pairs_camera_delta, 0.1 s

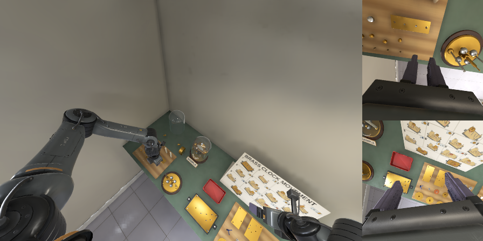R 341 367 499, 6 36 93, 97 18 -13, 94. L -167 281 826, -6 62 78, 72 57 -40, 24. Base. Camera 967, 0 -59 -81

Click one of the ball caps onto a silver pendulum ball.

R: position x=+0 y=+0 z=+0 | L: position x=-42 y=-7 z=+42 rotation rx=+1.4 ry=+1.4 rz=-1.6
